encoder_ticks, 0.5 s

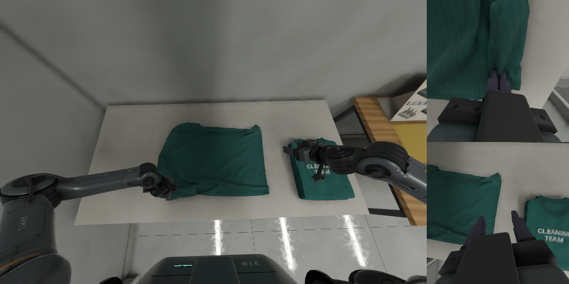R joints 21 90 -39 132 -47 -23 106, 410 -356 274, 49 13 -86, 27 -96 1, 59. L joints 55 49 -108 113 -55 -37 50, 265 224 34, 0 0 -100, -100 10 0, 7. Torso joints 558. Base. Camera 216 -2 865, 36 -1 -93, -3 -100 0
2287,3076,1606,3553,1514,1788,3256,59,2678,2608,821,3337,1427,1629,2617,7,558,0,0,2048

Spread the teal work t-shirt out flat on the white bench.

2287,3076,1606,3553,1514,1787,3256,59,2698,2627,834,3394,1373,1625,2667,7,558,0,0,2048
